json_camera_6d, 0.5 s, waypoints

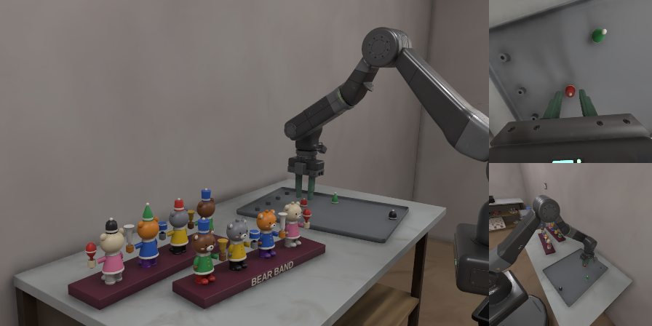R 198 105 1531, -2 98 21, 78 15 -61, 33. Base. Camera 458, 2 -98 -21
{"arm": {"position": [0.198, 0.105, 1.531], "rotation": [0.632, -0.149, 0.761, 0.775, 0.146, -0.615], "gripper": 0.033}, "base": [0.000, 0.000, 0.000]}

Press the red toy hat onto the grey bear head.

{"arm": {"position": [0.197, 0.127, 1.536], "rotation": [0.632, -0.151, 0.760, 0.775, 0.147, -0.615], "gripper": 0.033}, "base": [0.000, 0.000, 0.000]}
